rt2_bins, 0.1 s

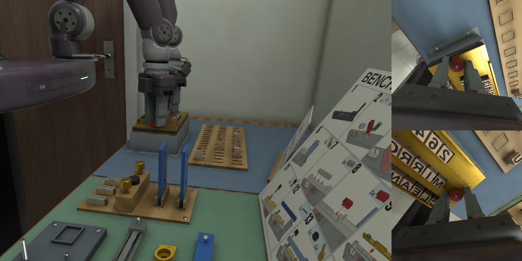R 345 76 86, 0 -2 -100, 81 -59 1, 32. L 345 253 83, 0 0 -100, 81 -58 0, 32. Base. Camera 537 -627 292, -11 95 -30, 99 13 5

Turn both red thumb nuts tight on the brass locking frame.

0 128 128 128 128 130 165 169 128 128 128 128 128 165 168 128 128 128
